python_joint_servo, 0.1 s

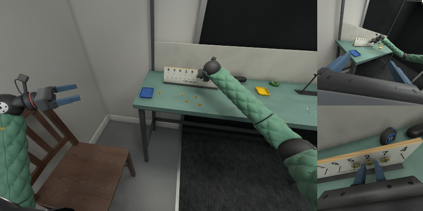R joints 58 24 -51 88 -155 74 44, 1014 -86 84, 74 3 -67, 4 -100 0, 24. L joints -6 27 47 135 -78 76 -25, 502 474 219, 71 -70 -7, -69 -71 12, 110. Torso joints 595. Camera 141 37 543, 73 16 -66, 23 -97 1
right.servo_j([1.005, 0.420, -0.890, 1.536, -2.712, 1.296, 0.776])
right.gripper.move(0.024)
left.servo_j([-0.100, 0.465, 0.814, 2.363, -1.368, 1.322, -0.433])
left.gripper.move(0.110)
torso.move(0.595)

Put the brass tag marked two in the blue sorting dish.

right.servo_j([1.003, 0.423, -0.889, 1.545, -2.711, 1.303, 0.779])
right.gripper.move(0.018)
